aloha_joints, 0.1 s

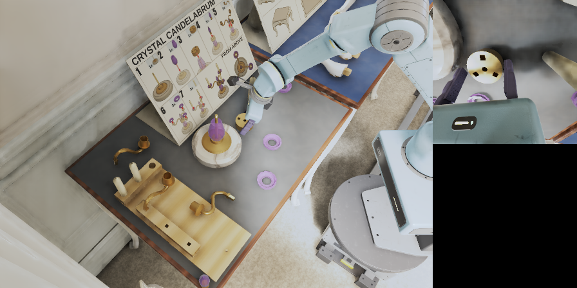R joints 6 40 -15 106 30 22 139, 607 -152 25, 33 -6 -94, -21 -98 -1, 72. Torso joints 425. Camera 708 526 878, 0 -55 -84, -100 1 -1
[0.100, 0.696, -0.256, 1.845, 0.522, 0.382, 2.432, 1.00, 0.425]

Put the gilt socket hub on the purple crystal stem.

[0.103, 0.706, -0.241, 1.854, 0.544, 0.342, 2.431, 1.00, 0.425]
